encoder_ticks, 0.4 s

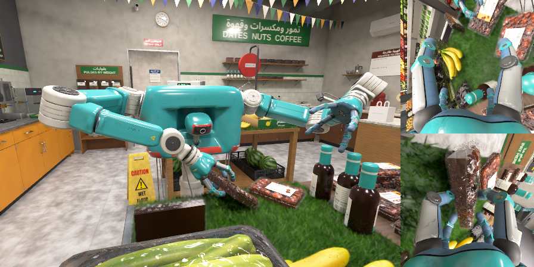R joints 83 46 -92 117 80 -23 37, 370 21 81, 3 74 -67, 58 53 61, 54, tips 0 -33 125, 32 0 123, 0 34 123, -38 0 123. L joints 37 65 -5 97 -63 86 -154, 458 305 252, 15 -80 -58, -96 1 -27, 126, tips 0 73 123, 73 0 123, 0 -73 123, -73 0 123. Torso joints 506. Camera 920 -199 369, -94 25 -22, 25 97 0
2998,2573,1003,3385,2955,1782,2473,54,0,-33,125,32,0,123,0,34,123,-38,0,123,2474,2787,1990,3152,1330,3030,291,126,0,73,123,73,0,123,0,-73,123,-73,0,123,506

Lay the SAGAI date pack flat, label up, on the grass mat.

2999,2573,1004,3386,2951,1780,2477,67,0,-35,122,46,0,123,0,48,124,-41,0,123,2475,2787,1990,3152,1330,3030,291,126,0,73,123,73,0,123,0,-73,123,-73,0,123,506
